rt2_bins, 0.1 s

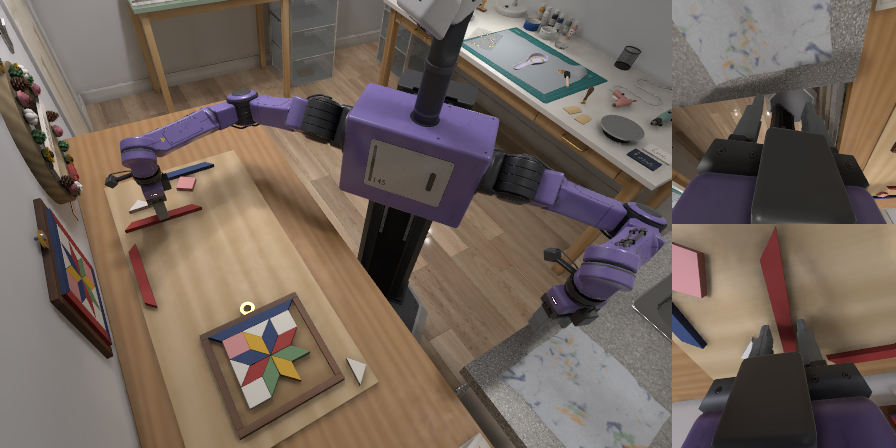R 320 -628 46, 1 0 -100, 65 76 1, 36. L 330 390 187, 0 0 -100, 53 -85 0, 55. Base. Camera 863 53 934, -61 -18 -77, -36 93 7

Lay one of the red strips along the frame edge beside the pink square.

0 128 128 126 128 128 128 156 128 128 128 128 128 128 105 128 128 128
